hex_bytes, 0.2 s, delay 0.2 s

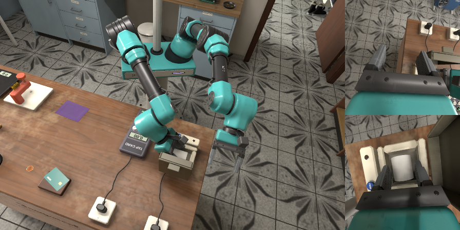R 77 788 411, 61 77 -20, -31 0 -95, 55. L 213 652 305, -24 64 -73, -95 0 31, 73. Camera 867, 6 80 60, 100 -7 0

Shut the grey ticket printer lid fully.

7817A16058008008006B281185D819800800800393
